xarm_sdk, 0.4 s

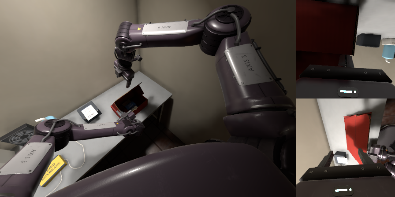R 597 -16 306, 22 21 -95, -85 -43 -30, 80. L 518 66 102, 85 45 -26, -47 88 -1, 2. Base. Camera 127 -22 738, 56 -18 -81, -30 -95 0
right.set_servo_cartesian([596.6, -16.2, 305.5, -162.6, 4.8, -61.8])
right.set_gripper_position(621)
left.set_servo_cartesian([518.2, 66.3, 102.0, -178.0, 74.9, -150.0])
left.set_gripper_position(16)
base.move(0.0, 0.0, 0.0)

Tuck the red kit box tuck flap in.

right.set_servo_cartesian([594.7, -17.6, 299.3, -162.3, 4.6, -61.4])
left.set_servo_cartesian([518.3, 66.3, 101.8, -176.4, 75.1, -148.4])
left.set_gripper_position(2)
base.move(-0.2, -0.1, 0.0)
